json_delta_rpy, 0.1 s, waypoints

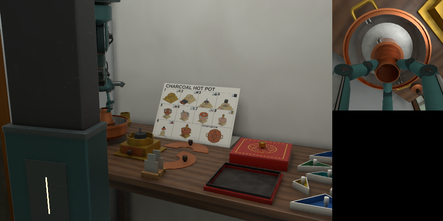R 661 260 164, -1 0 -100, -100 -4 1, 41, tips 0 -29 152, 24 14 152, -25 15 152. Base. Camera -832 -505 542, 93 28 -23, 29 -96 0

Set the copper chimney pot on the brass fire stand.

{"arm": {"position": {"x": 0.4, "y": 0.1, "z": 10.6}, "rotation": {"roll": -0.3, "pitch": -0.5, "yaw": -0.3}, "grip": 0.18, "thumb": {"thumb_x": 0.0, "thumb_y": 22.7, "thumb_z": -10.5}, "index": {"index_x": -28.1, "index_y": -16.5, "index_z": -16.6}, "middle": {"middle_x": 29.6, "middle_y": -17.2, "middle_z": -17.6}}, "base": {"forward": -0.1, "left": 0.0, "turn_left": 0.0}}
